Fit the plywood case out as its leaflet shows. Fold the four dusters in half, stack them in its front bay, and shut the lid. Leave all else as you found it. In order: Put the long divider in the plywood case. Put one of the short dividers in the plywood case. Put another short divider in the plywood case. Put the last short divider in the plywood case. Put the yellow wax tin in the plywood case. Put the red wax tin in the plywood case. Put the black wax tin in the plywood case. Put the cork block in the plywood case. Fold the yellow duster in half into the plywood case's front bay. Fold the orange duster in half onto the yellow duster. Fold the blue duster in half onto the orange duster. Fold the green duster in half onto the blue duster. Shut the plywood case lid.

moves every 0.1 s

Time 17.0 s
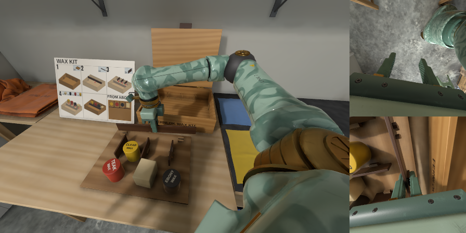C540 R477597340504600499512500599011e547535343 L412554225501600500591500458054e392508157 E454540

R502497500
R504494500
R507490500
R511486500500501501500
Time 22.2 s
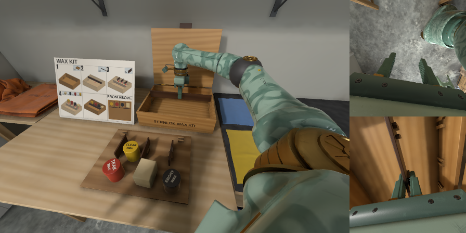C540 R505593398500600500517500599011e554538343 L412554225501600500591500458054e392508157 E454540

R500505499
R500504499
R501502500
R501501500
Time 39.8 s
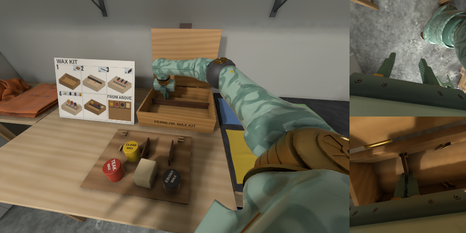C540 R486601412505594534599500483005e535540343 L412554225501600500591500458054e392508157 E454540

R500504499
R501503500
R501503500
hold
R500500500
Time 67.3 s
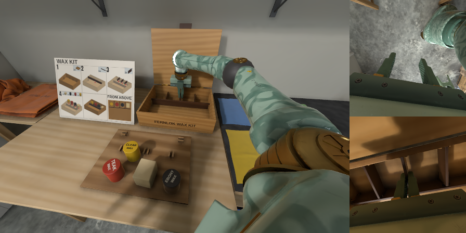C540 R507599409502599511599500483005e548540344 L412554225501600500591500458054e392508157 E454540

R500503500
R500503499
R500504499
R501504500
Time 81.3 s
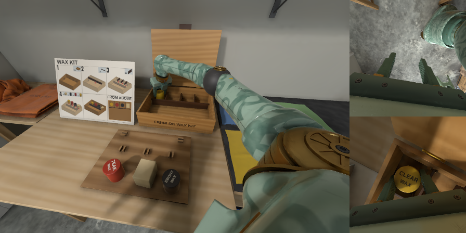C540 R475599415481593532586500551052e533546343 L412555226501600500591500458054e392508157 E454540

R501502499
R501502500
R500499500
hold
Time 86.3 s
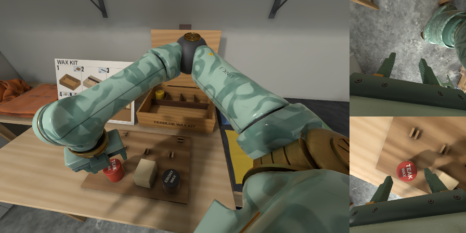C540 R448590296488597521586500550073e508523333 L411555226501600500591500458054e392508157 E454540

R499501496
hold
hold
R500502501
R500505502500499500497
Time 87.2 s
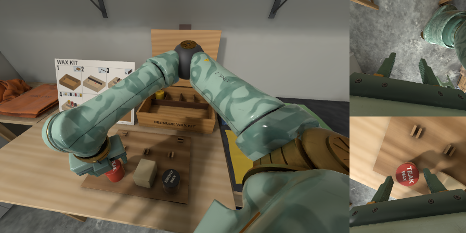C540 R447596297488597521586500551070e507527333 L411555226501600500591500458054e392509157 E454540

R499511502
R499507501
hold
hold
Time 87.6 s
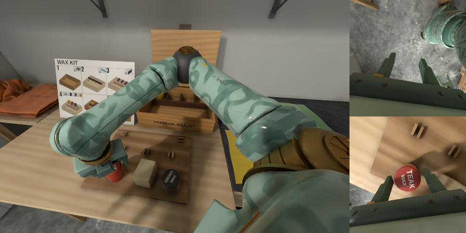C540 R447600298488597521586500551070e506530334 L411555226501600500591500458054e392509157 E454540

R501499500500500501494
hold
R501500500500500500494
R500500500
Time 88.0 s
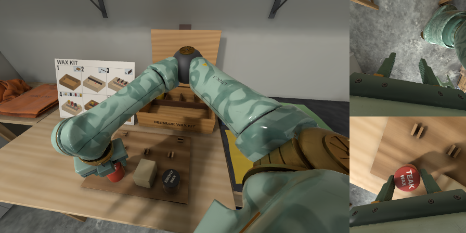C540 R447600298487597521586500551058e507530334 L411555226501600500591500458054e392508157 E454540

R500499500500500500494
hold
R500499500501500500494
hold
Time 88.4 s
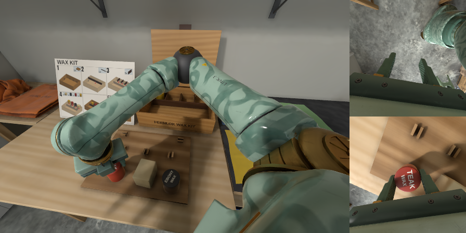C540 R447600298487597521586500551053e506530334 L411555226501600500591500458054e392508157 E454540

R501499499500500500500
hold
hold
R500499500
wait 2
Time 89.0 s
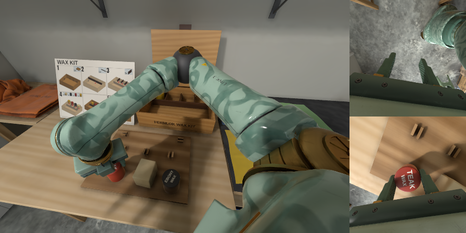C540 R447600298488597521586500551053e507530334 L411555226501600500591500458054e392508157 E454540

hold
R501497499
R500494499
R500488500
R501483500
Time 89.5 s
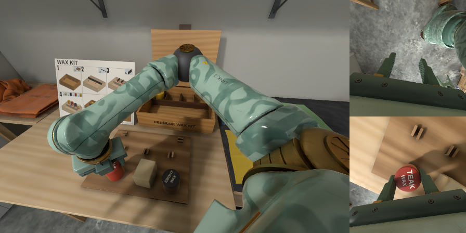C540 R447597298488597521586500551053e507528333 L411555226501600500591500458054e392508157 E454540

R501477500
R501472502
R504471509e512487502
R507474516
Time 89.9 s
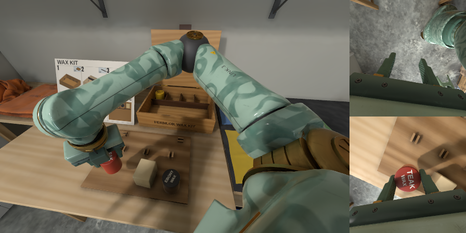C540 R447586300487597521586500551053e511522334 L411555226501600500591500458054e392509157 E454540

R510480523
R512485528
R514488530
R514489531
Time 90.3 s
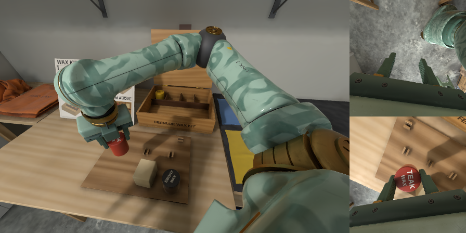C540 R453579311487597521586500551053e522520337 L411555226501600500591500458054e392508157 E454540

R514490530
R514492530
R514494531
R514496531
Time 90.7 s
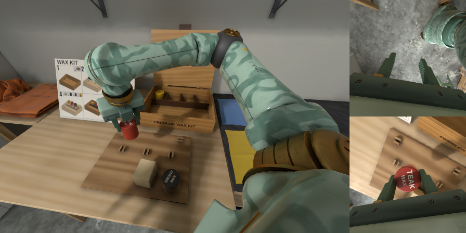C540 R459576325487597521586500551053e534522340 L411555226501600500591500458054e392509157 E454540

R515498530
R515499531
R515499531
R515499531
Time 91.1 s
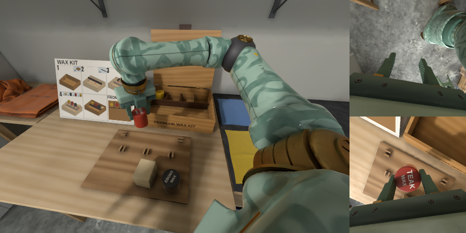C540 R465575339487597521586500551053e544526342 L411555226501600500591500458054e392508157 E454540

R515499531
R515499530
R515499530
R515499531
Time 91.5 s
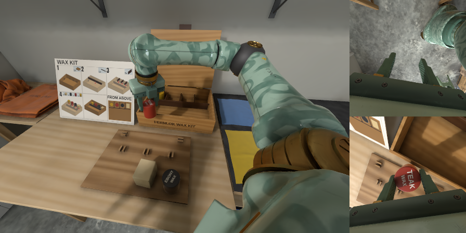C540 R472575353487597520586500551053e551529342 L411555226501600500591500458054e392508157 E454540

R515499531
R515499531
R515499531
R515499531
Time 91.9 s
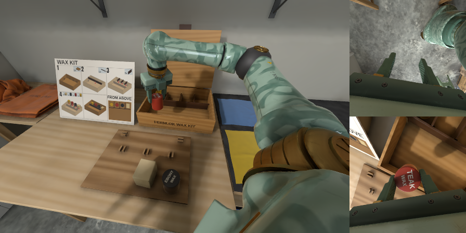C540 R478575366487597520586500551053e556532342 L411555226501600500591500458054e392508157 E454540

R515499531
R515499531
R515499531501500500500
R515499531
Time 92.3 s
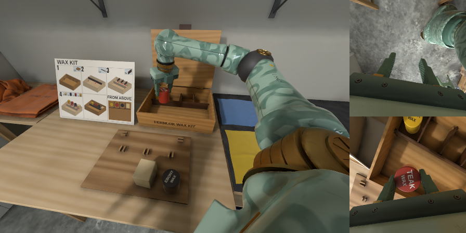C540 R485575380487597520586500551053e559534342 L411555226501600500591500458054e392508157 E454540

R515499531
R515499531
R514500531
R513502531
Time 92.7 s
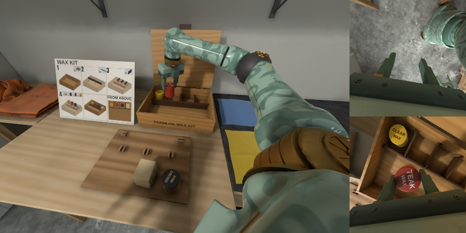C540 R492576394487597520586500551053e558535342 L411555226501600500591500458054e392508157 E454540

R511507531
R509512530
R506517527
R504521523
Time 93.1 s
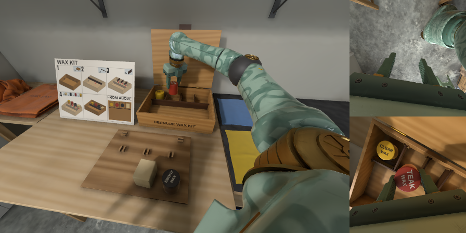C540 R496581407487597520586500551053e552538343 L411555226501600500591500458054e392508157 E454540

R502525515
R500526506
R500522501
R500517499
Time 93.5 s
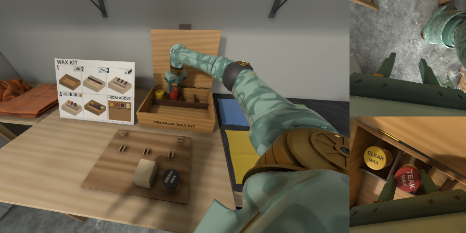C540 R496592412488597521586500551053e549542344 L411555226501600500591500458054e392508157 E454540

R500511499
R500506500
R500502500
R500500499
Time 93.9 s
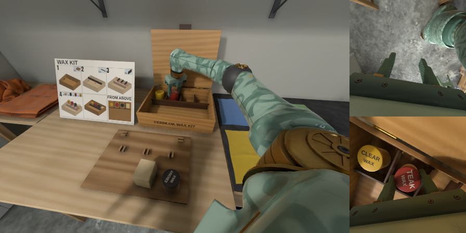C540 R496596412488597521586500551053e549544344 L411555226501600500591500458054e392508157 E454540

hold
hold
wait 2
R500500500
R500502500
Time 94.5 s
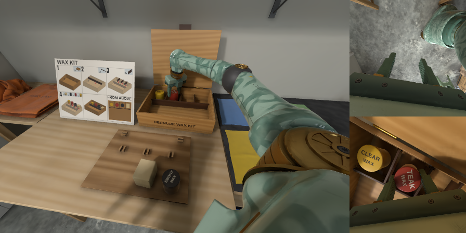C540 R496597412488597521586500551053e549544344 L411555226501600500591500458054e392508157 E454540

R500503499
R501503499
R501503499
R501503499
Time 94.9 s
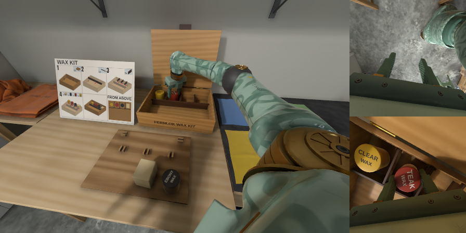C540 R496598412487597521586500551053e549545344 L411555226501600500591500458054e392508157 E454540

R500503500
R500503500
R500499499
hold
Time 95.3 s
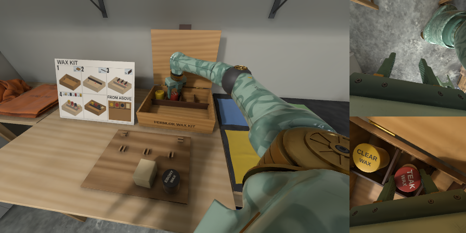C540 R496599412488597521586500551053e549545344 L411555226501600500591500458054e392508157 E454540

hold
hold
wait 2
R500499500500500500510
R500499500500500500506
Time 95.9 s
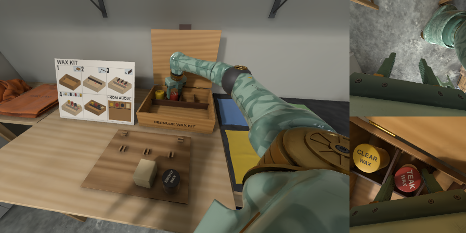C540 R496599412488597521586500551063e549545344 L411555226501600500591500458054e392508157 E454540

hold
hold
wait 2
R501497499
R501493499
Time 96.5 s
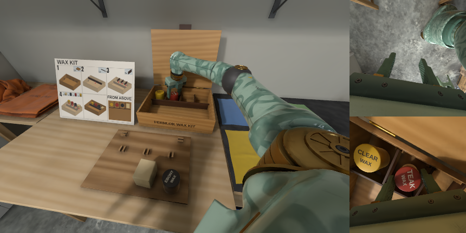C540 R496598412488597521586500551059e549545344 L411555226501600500591500458054e392508157 E454540

R501486499
R500480498
R499474494
R498471487
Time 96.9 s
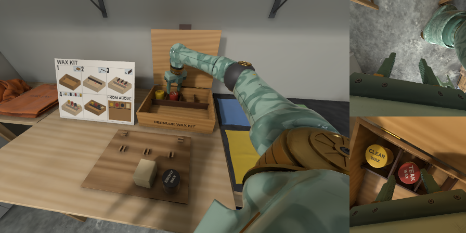C540 R496589410487597521586500551059e550542344 L411555226501600500591500458054e392508157 E454540

R497475476
R495482466500500500503
R494488461
R493492459499500500503
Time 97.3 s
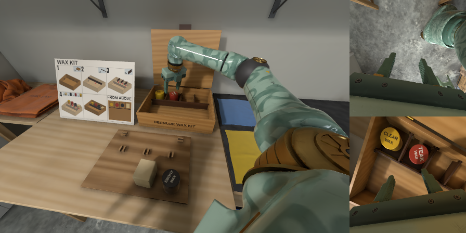C540 R493581395487597522586500551063e559539342 L411555226501600500591500458054e392508157 E454540

R492496458
R491498457
R491500457
R492501458499500500503
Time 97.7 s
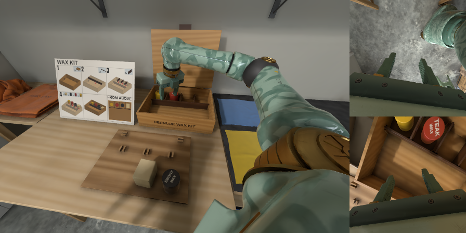C540 R489581377487597522586500551066e564538341 L411555226501600500591500458054e392508157 E454540

R492500458
R491500457e502493499
R491500458
R491500458
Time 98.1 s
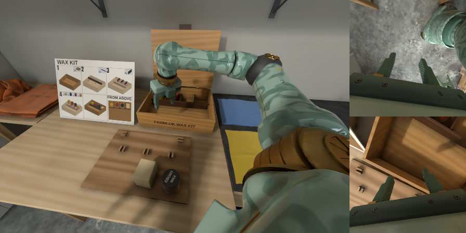C540 R486581359487597522586500551066e565536341 L411555226501600500591500458054e392508157 E454540

R491500457
R492500458499500500504
R492500458
R491500458500500500504
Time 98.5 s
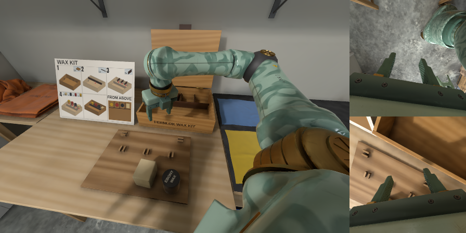C540 R482581341487597522586500551072e561534341 L411555226501600500591500458054e392508157 E454540

R491500458
R492499459
R493500462
R493500465
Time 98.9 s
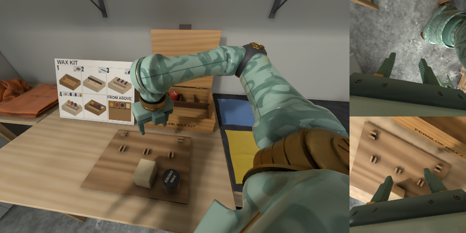C540 R478581324488597522586500551072e552530342 L411555226501600500591500458054e392508157 E454540

R494499471
R496499478
R498500485
R499500491
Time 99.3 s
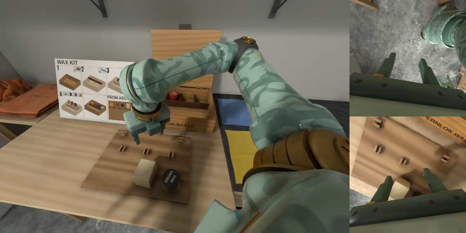C540 R476581315487597522586500551072e545526342 L411555226501600500591500458054e392508157 E454540

R499500496499500500500
hold
hold
hold
B497498500
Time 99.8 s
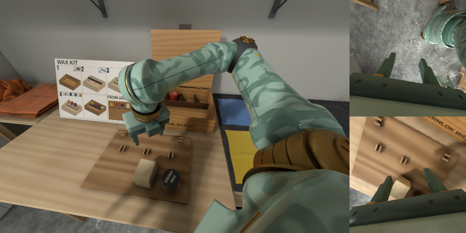C540 R476581315488597521586500551072e544526342 L411555226501600500591500458054e392508157 E454540

B488492500
R502499499 B477484500
B469477500
B465475500
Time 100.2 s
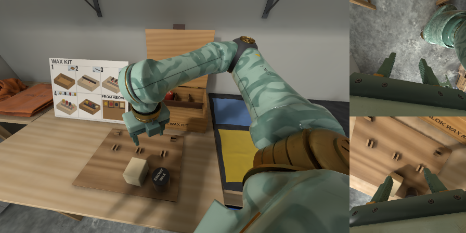C540 R476581314488597521586500551072e544526342 L411555226501600500591499458054e392508157 E454540

B467477500
B474482500
B486489500
hold
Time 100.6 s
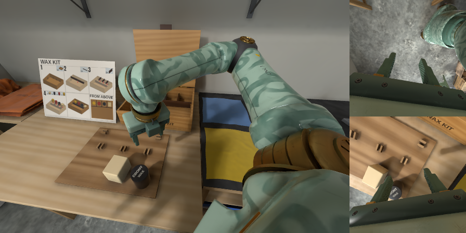C540 R476581315487597521586500551072e543526342 L411555226500600500591500458054e391509157 E454540

hold
hold
hold
hold
